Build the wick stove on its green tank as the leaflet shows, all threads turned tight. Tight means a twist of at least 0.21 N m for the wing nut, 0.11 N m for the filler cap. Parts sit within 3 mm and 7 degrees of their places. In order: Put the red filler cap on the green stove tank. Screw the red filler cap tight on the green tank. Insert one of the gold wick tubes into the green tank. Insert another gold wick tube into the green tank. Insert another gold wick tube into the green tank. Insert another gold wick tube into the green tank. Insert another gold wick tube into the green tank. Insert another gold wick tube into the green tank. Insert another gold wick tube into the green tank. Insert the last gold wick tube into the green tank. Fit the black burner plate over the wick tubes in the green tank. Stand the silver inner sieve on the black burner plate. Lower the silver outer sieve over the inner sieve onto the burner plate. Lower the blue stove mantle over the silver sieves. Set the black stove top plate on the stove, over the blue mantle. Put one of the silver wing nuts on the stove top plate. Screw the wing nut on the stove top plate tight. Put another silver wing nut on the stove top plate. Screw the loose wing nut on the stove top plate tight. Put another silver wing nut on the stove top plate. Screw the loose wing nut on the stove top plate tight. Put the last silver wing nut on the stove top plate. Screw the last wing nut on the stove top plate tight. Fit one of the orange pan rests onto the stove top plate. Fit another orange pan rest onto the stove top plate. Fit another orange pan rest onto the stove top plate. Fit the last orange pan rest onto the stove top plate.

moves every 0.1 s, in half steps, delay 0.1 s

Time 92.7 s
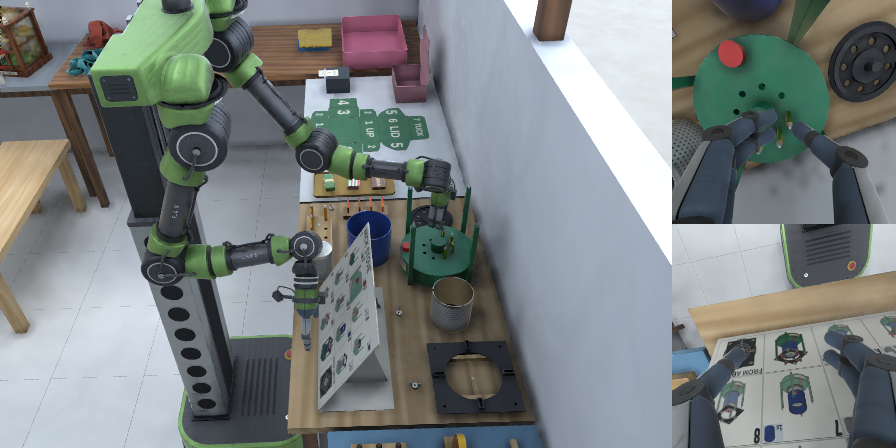C541 R472799492500600500506500600087t500447646i512552647m488552647e386748507 L563797591499600501548499588016t500517646i512484647m488484647e473738602

L372498477499518506500
L367500487500520502500
L366498492500522502500
L366498501500524500500
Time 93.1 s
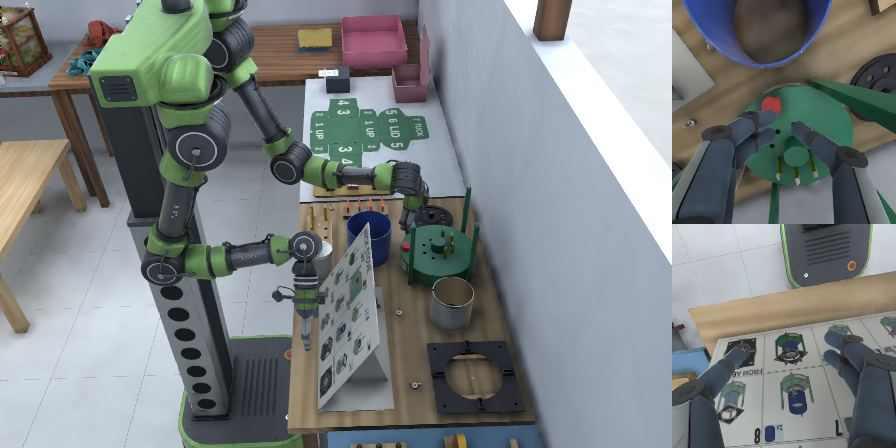C541 R471799492500600500506500600087t500447646i512552647m488552647e386748507 L540796588498600502558500581016t500517646i512484647m488484647e452749605

L367496509500524498500
L367498513500522498500
L366498517500522498500
L366500521500520498500
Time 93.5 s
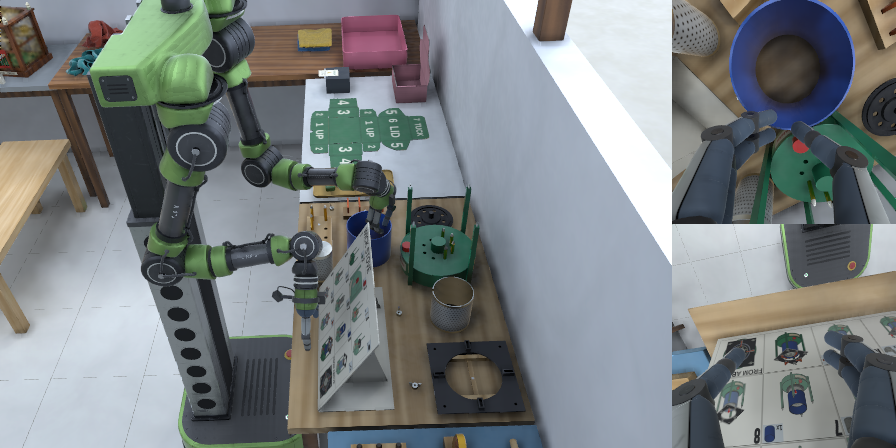C541 R471799492500600500506500600087t500447646i512552647m488552647e386748507 L517796589500600502569499572016t500517646i512484647m488484647e429755614

L367502523500520498500
L367504525498520498500
L369508525498518500500
L369512525498516500500
